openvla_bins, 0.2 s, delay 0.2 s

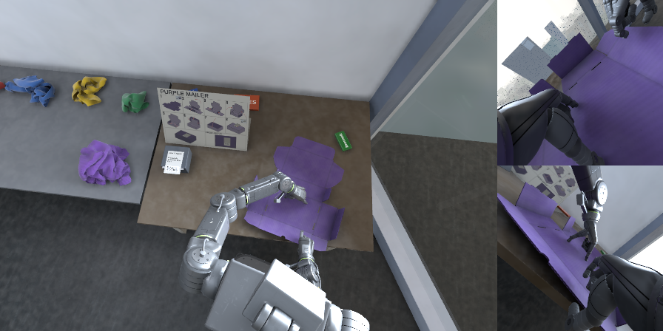R 230 339 1308, 4 8 100, 11 -99 8, 30, tips 12 10 91, 13 69 91, 5 37 63, -8 34 56, -18 33 50. L 225 163 1394, 0 34 94, -96 -27 10, 62, tips 13 12 102, 13 -89 104, 5 -37 62, -8 -34 56, -18 -33 50. Base. Camera 1374, -1 -35 -94

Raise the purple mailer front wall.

128 128 128 128 128 129 97 128 128 128 128 128 128 128 128 128 128 128 128 128 128 128 128 128 128 128 128 128 148 128 128 128 128 128 128 128 128 128 128 128 128 128 128 128 128 128 128
